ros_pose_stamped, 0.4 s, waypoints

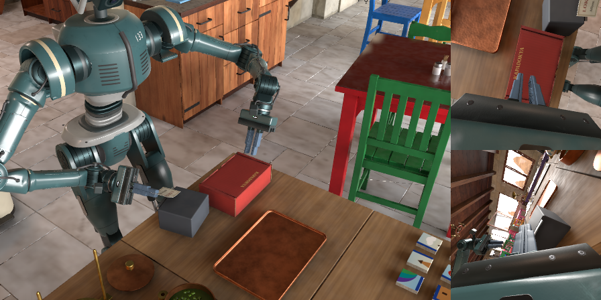R 363 -120 101, 93 36 0, 21 -56 -80, 0. L 468 191 148, 11 -43 -90, -98 -17 -4, 13. Base. Camera 1224 -723 942, -57 60 -56, 73 69 0
right_pose: {position: {x: 0.3627, y: -0.1196, z: 0.1008}, orientation: {x: -0.680, y: 0.197, z: -0.561, w: 0.429}}
right_gripper: {position: 0.0000}
left_pose: {position: {x: 0.4683, y: 0.1905, z: 0.1477}, orientation: {x: 0.742, y: -0.631, z: 0.187, w: 0.132}}
left_gripper: {position: 0.0130}
base: {forward: 0.0000, left: 0.0000, turn_left: 0.000}

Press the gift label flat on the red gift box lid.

right_pose: {position: {x: 0.3626, y: -0.1224, z: 0.1108}, orientation: {x: -0.643, y: 0.296, z: -0.490, w: 0.508}}
right_gripper: {position: 0.0002}
left_pose: {position: {x: 0.4677, y: 0.1910, z: 0.1484}, orientation: {x: 0.742, y: -0.631, z: 0.187, w: 0.132}}
base: {forward: 0.0001, left: 0.0000, turn_left: 0.000}
